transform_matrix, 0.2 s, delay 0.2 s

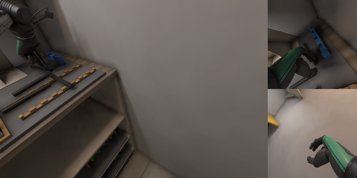R 358 -101 574, 56 31 -77, 67 37 64, 27, tips 15 26 124, 24 68 125, 6 68 125, -10 40 67, -21 39 59. L 523 586 43, -2 -14 -99, -17 -97 14, 28, tips 15 -25 124, 24 -69 125, 6 -68 125, -10 -40 66, -22 -39 60. Base. Head 22 23. Camera 236 35 264, 67 35 -65, 36 -93 -13
right matrix: -0.482 0.672 0.562 0.358 0.876 0.372 0.307 -0.101 -0.002 0.641 -0.768 0.574; gripper: 0.027; thumb: 0.015 0.026 0.124; index: 0.024 0.068 0.125; middle: 0.006 0.068 0.125; ring: -0.010 0.040 0.067; little: -0.021 0.039 0.059
left matrix: 0.985 -0.171 -0.024 0.523 -0.172 -0.975 -0.140 0.586 0.000 0.142 -0.990 0.043; gripper: 0.028; thumb: 0.015 -0.025 0.124; index: 0.024 -0.069 0.125; middle: 0.006 -0.068 0.125; ring: -0.010 -0.040 0.066; little: -0.022 -0.039 0.060
base: 0.000 0.000 0.000
head: 0.389 0.398

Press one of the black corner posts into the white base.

right matrix: -0.482 0.672 0.562 0.359 0.876 0.372 0.307 -0.100 -0.002 0.640 -0.768 0.574; gripper: 0.026; index: 0.024 0.067 0.125; ring: -0.010 0.040 0.066
left matrix: 0.985 -0.171 -0.030 0.523 -0.174 -0.974 -0.148 0.585 -0.004 0.151 -0.989 0.040; gripper: 0.027; index: 0.023 -0.066 0.125; middle: 0.007 -0.069 0.126; little: -0.021 -0.039 0.060
